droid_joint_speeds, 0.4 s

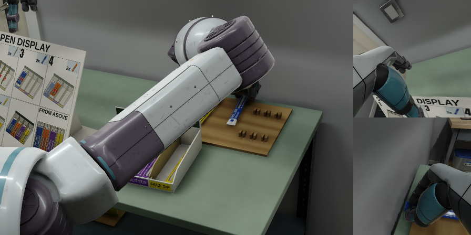R joints -27 135 41 82 68 -79 158, 900 -562 24, 48 -17 -86, -34 -94 -1, 6, tips 21 38 153, 24 75 155, 9 54 83. L joints 142 28 -73 96 72 -98 64, 783 6 321, 0 0 -100, -100 0 0, 119, tips 22 14 152, 30 -130 154, 6 -130 154. Torso joints 272. Base. Camera -589 -543 852, 85 10 -52, 9 -99 -5

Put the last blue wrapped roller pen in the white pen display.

[0.24, -0.03, 0.02, 0.05, 0.09, -0.16, -0.17, 1.00, 0.000, 0.000, 0.000, 0.000, 0.000, 0.000, 0.000, 0.003, -0.003, 0.00, 0.00, 0.00, 0.00, 0.00, 0.00, 0.00, 0.00, 0.000, 0.000, 0.000, 0.000, 0.000, 0.000, 0.000, 0.000, 0.000, 0.000, 0.000, 0.000, 0.000]
